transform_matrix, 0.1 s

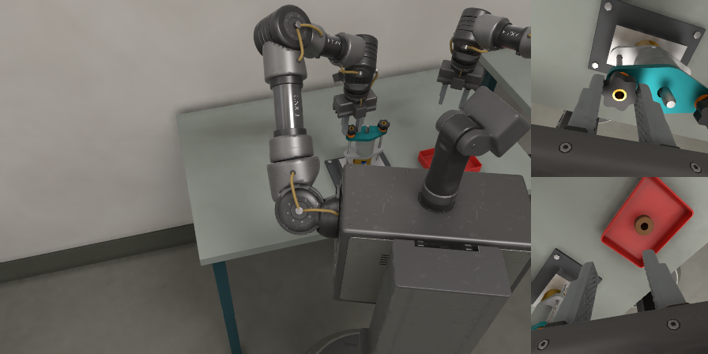R 600 -143 231, 0 0 -100, -29 -96 0, 46. L 494 142 198, 0 0 -100, 39 -92 0, 31. Base. Camera -578 223 1172, 66 11 -74, 12 -99 -4
right matrix: 0.957 -0.290 -0.001 0.600 -0.290 -0.957 0.002 -0.143 -0.001 -0.001 -1.000 0.231; gripper: 0.046
left matrix: 0.920 0.391 0.003 0.494 0.391 -0.920 -0.001 0.142 0.002 0.002 -1.000 0.198; gripper: 0.031
base: 0.000 0.000 0.000

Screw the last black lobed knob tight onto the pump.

right matrix: 0.957 -0.290 -0.001 0.600 -0.290 -0.957 0.002 -0.143 -0.001 -0.001 -1.000 0.230
left matrix: 0.917 0.399 0.002 0.494 0.399 -0.917 -0.001 0.142 0.002 0.002 -1.000 0.197; gripper: 0.045
